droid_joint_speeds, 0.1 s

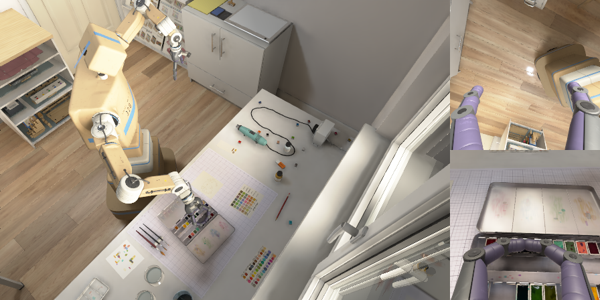R joints 92 72 -117 98 -47 -47 -111, 433 -613 15, 45 -55 -71, -78 -63 0, 0, tips 0 -7 129, 0 6 130. L joints 131 40 -112 112 -83 27 -132, 370 292 192, 0 0 -100, -34 -94 0, 126, tips 0 75 146, 0 -74 147. Torso joints 398. Base. Camera 423 -1102 1406, 10 54 -84, 99 -14 2

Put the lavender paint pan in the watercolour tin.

[0.02, 0.01, 0.02, 0.02, -0.04, 0.00, 0.01, 1.00, 0.000, 0.000, 0.000, 0.000, 0.000, 0.000, 0.00, 0.00, 0.00, 0.00, 0.00, 0.00, 0.00, 0.00, 0.000, 0.000, 0.000, 0.000, 0.000, 0.000, 0.000, 0.000, 0.000, 0.00]
